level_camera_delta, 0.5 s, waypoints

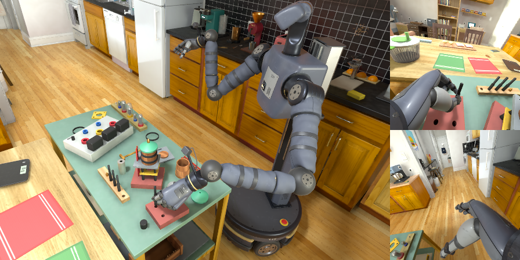R -69 506 1514, -69 68 -25, -34 0 94, 96, tips 15 -12 123, 21 106 124, 4 106 125, -13 107 122, -28 104 102. L -94 719 618, -59 71 39, 55 0 83, 0, tips 15 -37 124, 16 -58 125, 7 -45 63, -10 -43 56, -22 -41 51. Base. Camera 1547, 3 57 82, 100 -6 0

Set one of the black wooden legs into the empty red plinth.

R500500500 L501512501500500501500t502488496i501512495m500501500r500501500l500500500 B500500500
